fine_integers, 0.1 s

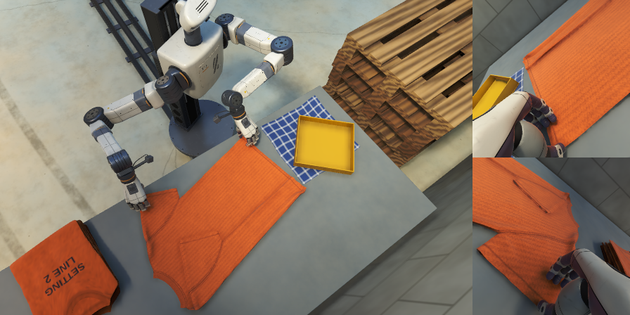R 246 -649 823, 0 0 -100, 82 -57 0, 34, tips 15 23 124, 21 72 125, 4 72 125, -13 72 121, -27 74 110. L 442 -180 823, 0 0 -100, -97 25 0, 34, tips 15 -22 125, 21 -72 126, 4 -71 125, -13 -72 122, -27 -74 109. Base. Camera 729 -723 2006, -21 35 -91, 84 55 2
24559,-64881,82259,-27789,-14607,67,3412,1517,2256,12408,2088,7165,12522,443,7171,12547,-1258,7175,12137,-2727,7402,10959,44226,-17969,82302,19275,-24785,46,3441,1526,-2207,12461,2097,-7174,12551,367,-7123,12532,-1256,-7192,12188,-2747,-7361,10933,0,0,0

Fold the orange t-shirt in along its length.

24569,-64882,81990,-27787,-14606,66,3413,1511,2268,12489,2088,7224,12469,461,7188,12543,-1261,7177,12134,-2721,7417,10959,44226,-17969,81991,19271,-24786,43,3489,1512,-2151,12408,2100,-7172,12549,389,-7044,12582,-1259,-7195,12185,-2768,-7435,10877,-5,5,6
